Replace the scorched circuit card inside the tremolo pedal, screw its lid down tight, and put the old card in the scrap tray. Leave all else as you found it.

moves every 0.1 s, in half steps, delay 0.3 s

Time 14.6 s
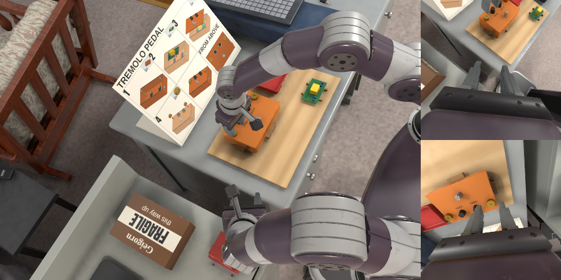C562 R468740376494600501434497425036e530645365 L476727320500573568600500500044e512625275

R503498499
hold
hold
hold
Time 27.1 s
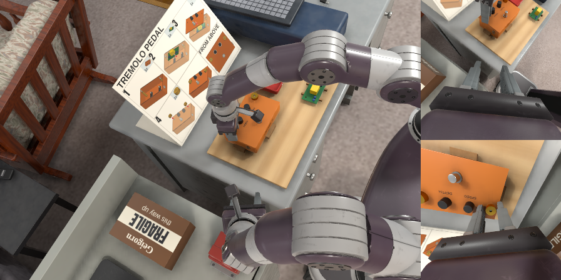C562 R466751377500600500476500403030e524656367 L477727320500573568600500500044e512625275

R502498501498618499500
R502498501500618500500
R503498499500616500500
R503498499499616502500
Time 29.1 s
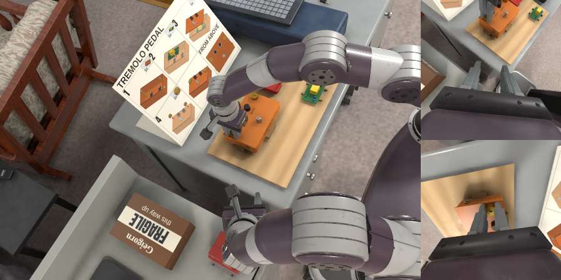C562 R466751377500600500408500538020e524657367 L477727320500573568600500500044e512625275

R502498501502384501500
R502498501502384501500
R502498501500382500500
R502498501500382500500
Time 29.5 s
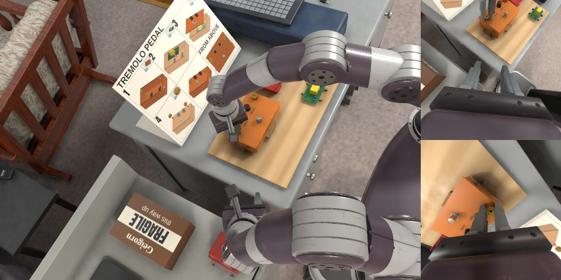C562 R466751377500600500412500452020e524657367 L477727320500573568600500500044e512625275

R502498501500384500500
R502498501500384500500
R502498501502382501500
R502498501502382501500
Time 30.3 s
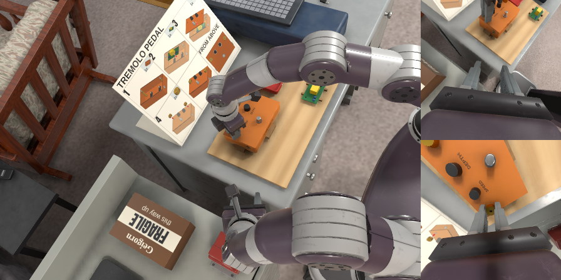C562 R466751377501600500566500425020e524657367 L477727320500573568600500500044e512625275

R502498501500382500500
R502498501500382500500
R502498501501384503500
R502498501501388503500
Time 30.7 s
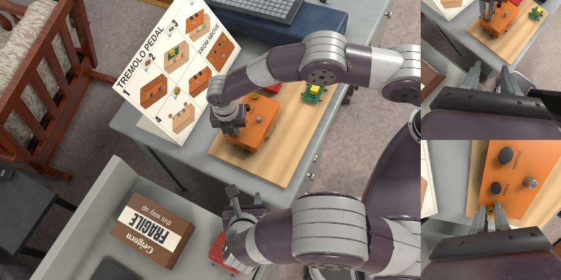C562 R466751377500600500600500504020e524657367 L476727320500573568600500500044e512625275

R502498501500406500500
R502498501500430500500
R502498501500462500500
R502498501500488500500
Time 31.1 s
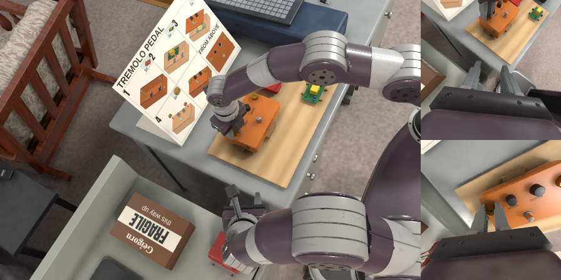C562 R466751377500600500562500578020e524657367 L477727320500573568600500500044e512625275

hold
hold
R502498501500526500510
R502498501500558500500
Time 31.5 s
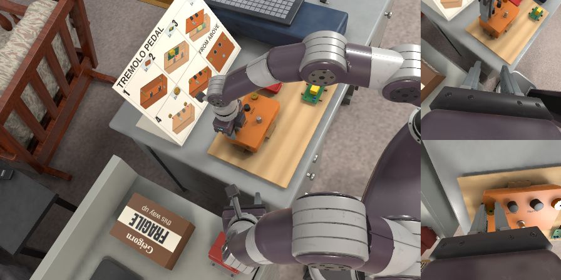C562 R466751377500600500541500591020e524657367 L477727320500573568600500500044e512625275

R502498501500586500500
R503498499500606500500
R503498499500616500500
R503498499500616500500
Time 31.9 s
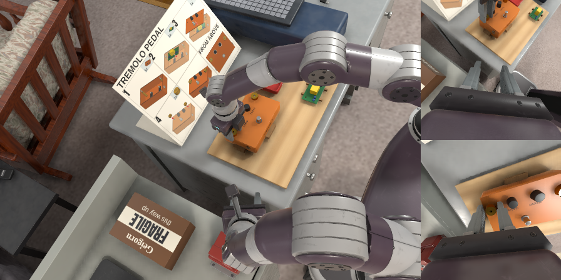C562 R466751378500600500566500575030e524657367 L477727320500573568600500500044e512625275

R502498501500616500500
R504498501500618500500
R504498501500618500500e495494502 Le500500500
R502498501500616500500
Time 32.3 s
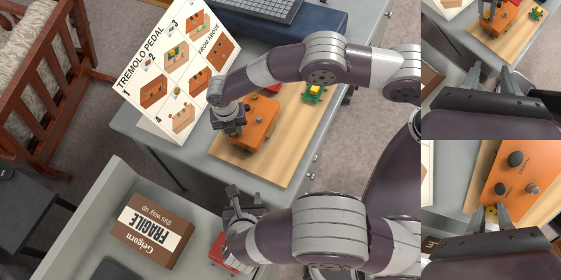C562 R466751377500600500600500498030e524657367 L477727320500573568600500500044e512625275

R503500499500616500500
R503500499499616502500
R502496501499618502500
R502496501498618499500
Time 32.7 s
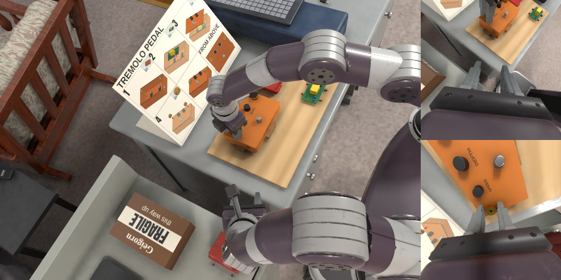C562 R466751378501600500561500421030e524656367 L477727320500573568600500500044e512625275

R502498501498616499500
R502500501500616500500
R502498501499618502500
R503498499499618502500
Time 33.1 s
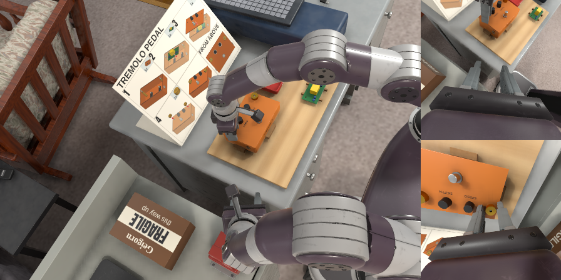C562 R466751377500600500476500403030e524656367 L477727320500573568600500500044e512625275

R503498499498618499500
R502498501498616499500
R502498501500616500500
R502498501500616500500
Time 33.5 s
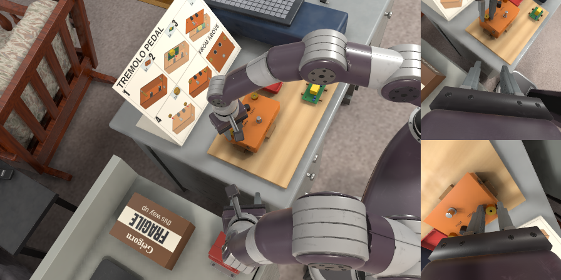C562 R466751377500600500409500458030e524656367 L477727320500573568600500500044e512625275

R502498501499616502500
R502500501499618502500
R502498501500618500500
R503498499500608500470
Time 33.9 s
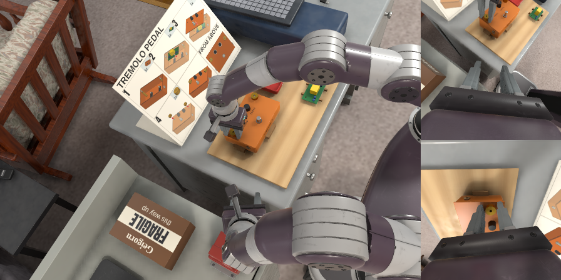C562 R466751377500600500410500544030e524656367 L477727320500573568600500500044e512625275

R503498499500566500500
R502498501500522500500
hold
R502498501500492500500
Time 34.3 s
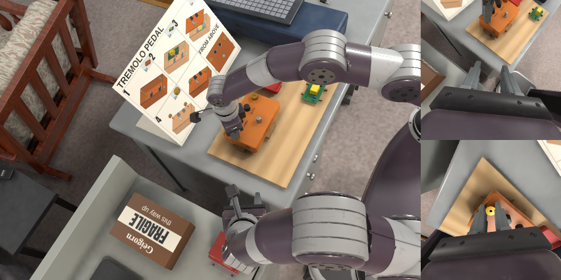C562 R466751377500600500471500596020e524656367 L477727320500573568600500500044e512625275

R502498501500450500500
R502498501500406500500
R502498501500388500500
R502498501500384500500
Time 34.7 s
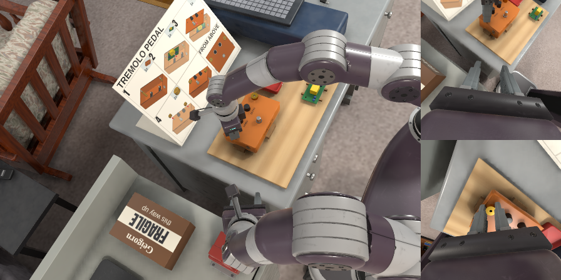C562 R466751377500600500468500595020e524656367 L477727320500573568600500500044e512625275

R502498501500384500500
R502498501499382502500
R502498501499382502500
R502498501502382501500
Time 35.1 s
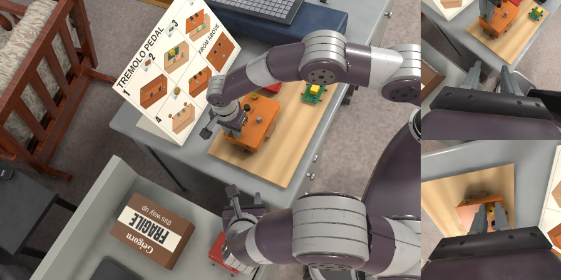C562 R466751377500600500408500538020e524656367 L477727320500573568600500500044e512625275

R502498501502382501500
R502498501500382500500
R502498501500384500500
R502498501500384500500
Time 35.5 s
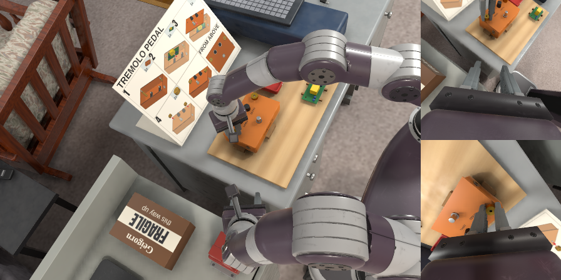C562 R466751377500600500412500452020e524656367 L477727320500573568600500500044e512625275

R502498501502382501500
R502498501502384501500
R502498501500384500500
R502498501500384500500
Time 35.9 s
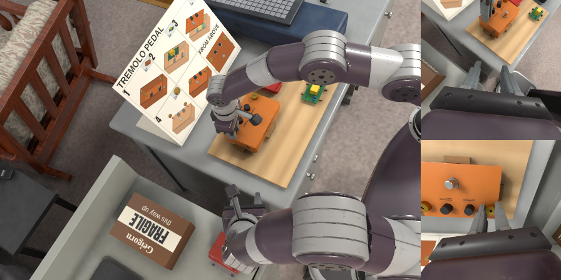C562 R466751377500600500483500401020e524657367 L477727320500573568600500500044e512625275

R502498501502382501500
R502498501501382503500
R502498501500384500500
R502498501502384501500
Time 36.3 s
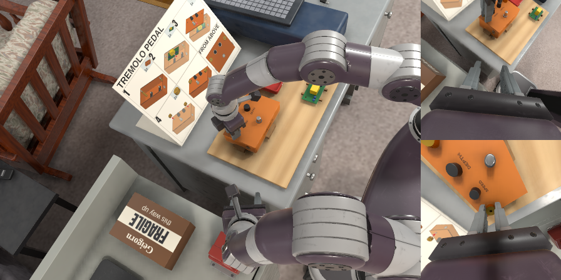C562 R466751377501600500566500425020e524657367 L477727320500573568600500500044e512625275

R502498501501382503500
R502498501500382500500
R502498501500384500500
R502498501499388502500
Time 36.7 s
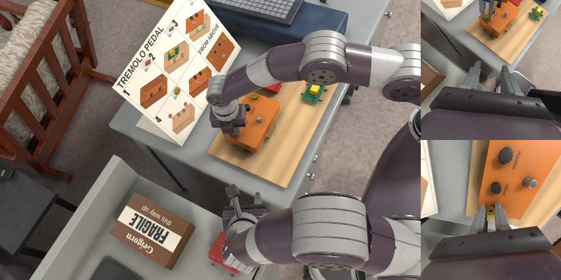C562 R466751377500600500600500504020e524657367 L477727320500573568600500500044e512625275

R502498501499404502500
R502498501499430502500
R502498501500462500500
R502498501500488500500
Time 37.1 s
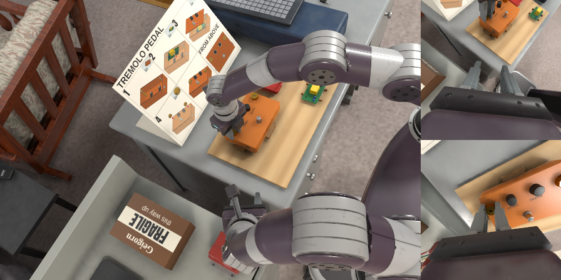C562 R466751377500600500562500578020e524657367 L477727320500573568600500500044e512625275

hold
hold
R502498501499528502510
R503498499500558500500
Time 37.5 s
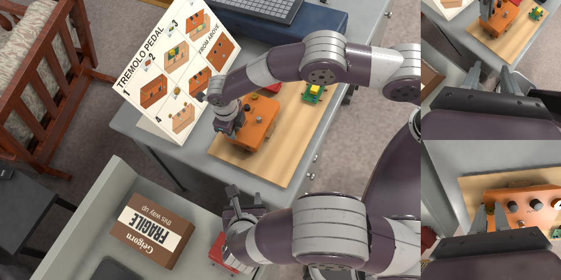C562 R466751377500600500541500591020e524657367 L477727320500573568600500500044e512625275

R503498499500586500500
R502500501500606500500
R502498501500616500500
R504498501500616500500
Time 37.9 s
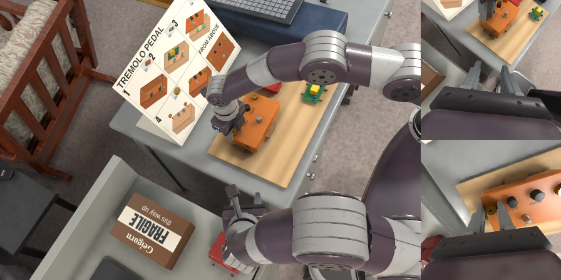C562 R466751377500600500566500575030e524657367 L477727320500573568600500500044e512625275

R503498499500616500500
R503498499498618499500
R502498501498616499500
R502500501500616500500
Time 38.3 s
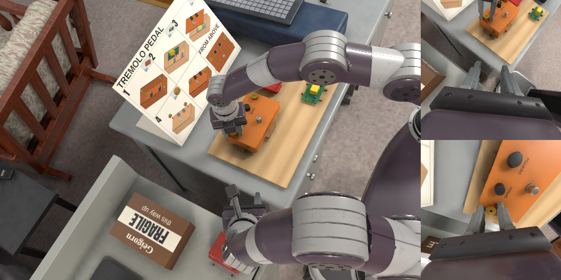C562 R466751378500600500600500498030e524657367 L477727320500573568600500500044e512625275

R502500501500618500500
R503498499500616500500
R502496501500616500500
R502498501498618499500
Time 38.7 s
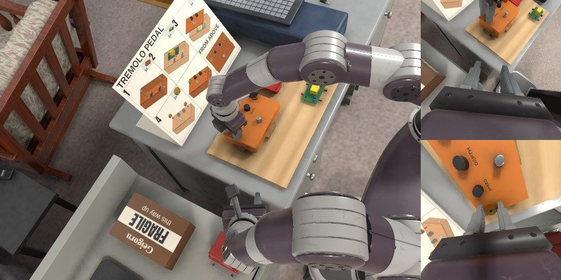C562 R466751377500600500561500420030e524657367 L477727320500573568600500500044e512625275

R502498501497616501500
R502498501500616500500
R504498499500616500500
R503498499500618500500
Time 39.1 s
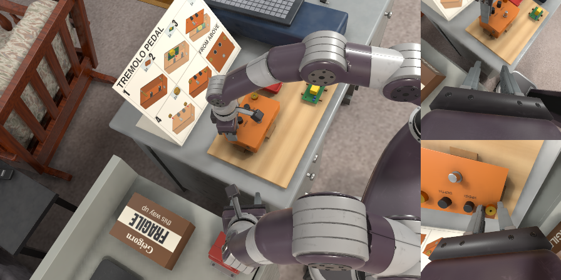C562 R466751377500600500476500403030e524657367 L477727320500573568600500500044e512625275

R502498501500618500500
R502498501499618502500
R502498501499618502500
R502498501498618499500
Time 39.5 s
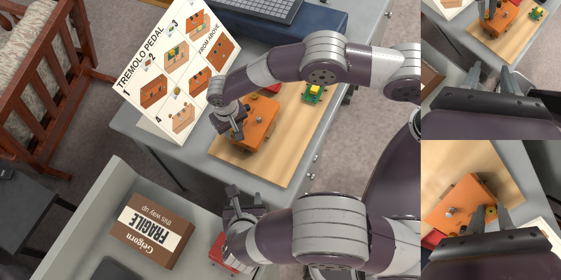C562 R466751377500600500410501457030e524657367 L477727320500573568600500500044e512625275

R502498501498618499500
R502498501500616500500
R503498499500616500500
R503498499500608500470
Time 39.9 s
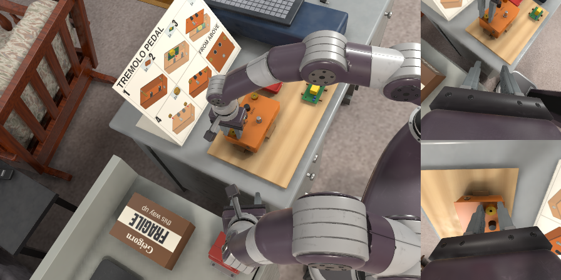C562 R466751377500600500410501545030e524657367 L477727320500573568600500500044e512625275

R502498501500568500500
hold
hold
R502498501502492501500
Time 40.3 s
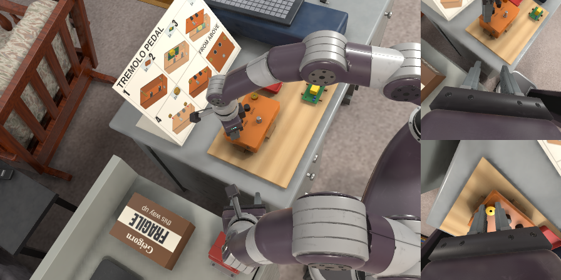C562 R466751377500600500471500596021e524657367 L477727320500573568600500500044e512625275

R502498501502450501500
R502498501500406500500
R502498501499386502500
R502498501499384502500
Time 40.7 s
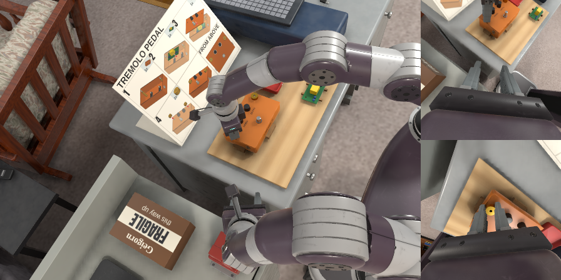C562 R466751377500600500468500595020e524657367 L477727320500573568600500500044e512625275

R502498501502384501500
R502498501502382501500
R502498501500382500500
R502498501500382500500
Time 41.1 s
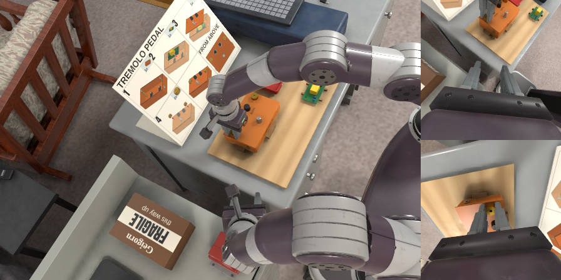C562 R466751377500600500408500538020e524657367 L477727320500573568600500500044e512625275

R502498501500384500500
R502498501500384500500
R502498501499382502500
R502498501499382502500
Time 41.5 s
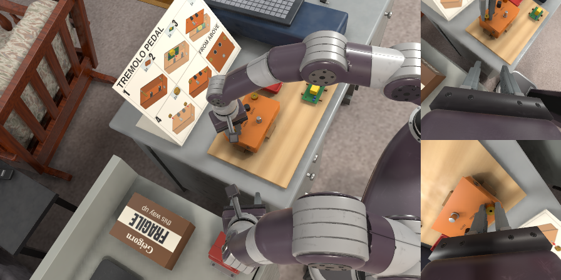C562 R466751377500600500412500452020e524657367 L477727320500573568600500500044e512625275

R502498501502384501500
R502498501502382501500
R502498501500384500500
R502498501502384501500
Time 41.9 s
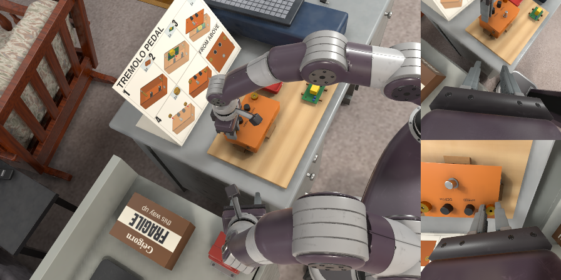C562 R466751377500600500483500401020e524657367 L477727320500573568600500500044e512625275

R502498501501382503500
R502498501500382500500
R502498501502382501500
R502496501501384503500
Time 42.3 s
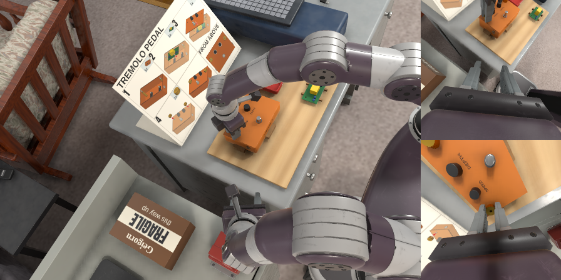C562 R466751377500600500566500425020e524657367 L477727320500573568600500500044e512625275

R502496501500384500500
R502496501500382500500
R502494501501382503500
R502494501501388503500
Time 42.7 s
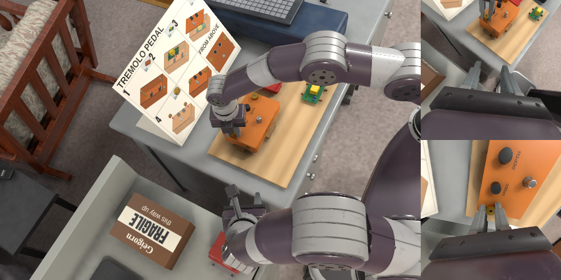C562 R466751377501600500600499504020e524657367 L476727320500573568600500500044e512625275

R503494499500406500500
R503492499500430500500
R502496501499462502500
R502498501
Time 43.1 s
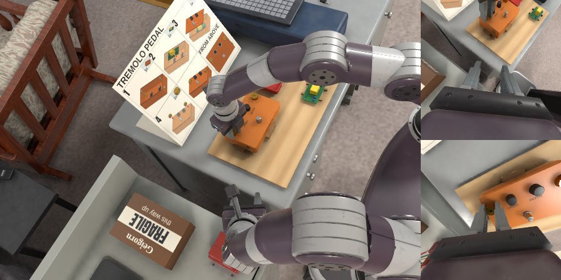C562 R466751377500600500562500578020e524657367 L476727320500573568600500500044e512625275

hold
R502498501500500500500
hold
R504496501
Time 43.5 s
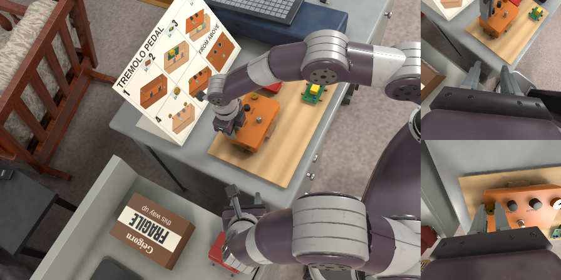C562 R466750377500600500541500591020e525656367 L477727320500573568600500500044e512625275

R504484499
R504470499500506500500
R513462505500528500500
R528464510500556500500
R558478521499584497500
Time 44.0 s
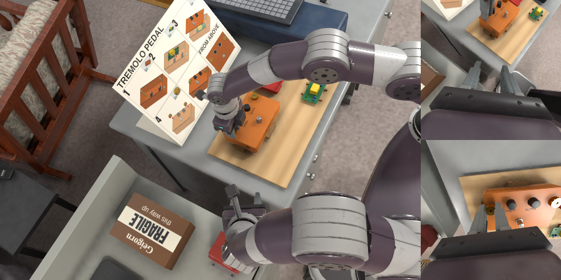C562 R467748377500600500542500591020e525655367 L476727320500573568600500500044e512625275

R587492531499604497500
R600498536500610500500
R603498537501612498500
R602498537499610497500
